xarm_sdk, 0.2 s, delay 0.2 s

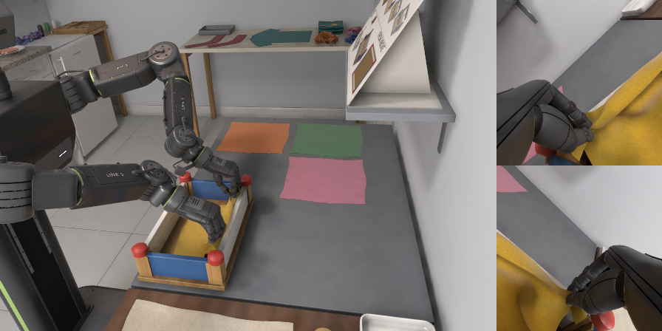R 592 -83 104, 21 1 -98, 98 3 21, 0, tips 13 33 105, 18 44 106, 4 42 104, -11 38 102, -23 40 92. L 586 100 88, 20 1 -98, -98 -4 -20, 0, tips 14 -31 104, 19 -42 106, 2 -37 105, -11 -38 103, -24 -40 92. Base. Camera 859 -742 713, -22 83 -52, 97 21 -7
right.set_servo_cartesian([591.6, -82.6, 104.4, 168.0, -0.2, 92.1])
right.set_gripper_position(0)
right.move_thumb(13.2, 33.3, 104.9)
right.move_index(17.6, 44.4, 106.1)
right.move_middle(4.4, 41.8, 104.5)
right.move_ring(-10.6, 37.8, 102.2)
right.move_little(-23.2, 39.8, 91.9)
left.set_servo_cartesian([585.8, 100.4, 87.8, -168.2, 0.2, -87.7])
left.set_gripper_position(0)
left.move_thumb(13.9, -30.9, 104.3)
left.move_index(18.8, -42.3, 105.6)
left.move_middle(2.4, -37.4, 104.8)
left.move_ring(-10.7, -38.4, 102.5)
left.move_little(-23.6, -39.6, 91.8)
base.move(0.0, 0.0, 0.0)

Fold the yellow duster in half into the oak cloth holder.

right.set_servo_cartesian([577.4, -82.3, 133.6, 173.9, 0.0, 91.6])
right.move_thumb(17.2, 64.5, 88.4)
right.move_index(16.2, 25.3, 97.2)
right.move_middle(4.3, 35.7, 101.2)
right.move_ring(-10.6, 37.7, 102.2)
right.move_little(-22.7, 39.7, 91.8)
left.set_servo_cartesian([573.0, 100.7, 117.9, -173.3, 0.1, -86.5])
left.move_thumb(16.9, -60.0, 90.0)
left.move_index(15.0, -23.2, 96.1)
left.move_middle(4.7, -30.3, 100.6)
left.move_ring(-10.6, -39.0, 102.5)
left.move_little(-23.5, -39.5, 91.8)
base.move(-0.1, 0.0, 0.0)
